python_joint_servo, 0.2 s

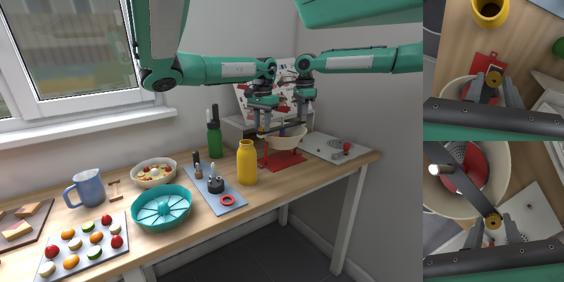R joints 34 37 -50 94 48 -91 -32, 559 -257 176, 0 0 -100, 95 -31 0, 35. L joints 54 9 -84 82 -125 85 4, 525 -55 178, 0 0 -100, 93 36 0, 35. Torso joints 900. Base. Camera -125 306 440, 90 -22 -39, -27 -96 -8
right.servo_j([0.585, 0.652, -0.865, 1.633, 0.841, -1.589, -0.555])
right.gripper.move(0.035)
left.servo_j([0.948, 0.155, -1.460, 1.430, -2.182, 1.491, 0.065])
left.gripper.move(0.035)
torso.move(0.900)
base.move(0.000, 0.000, 0.000)

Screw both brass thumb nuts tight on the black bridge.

right.servo_j([0.618, 0.673, -0.919, 1.635, 0.871, -1.562, -0.816])
left.servo_j([0.917, 0.151, -1.419, 1.429, -2.219, 1.516, 0.333])
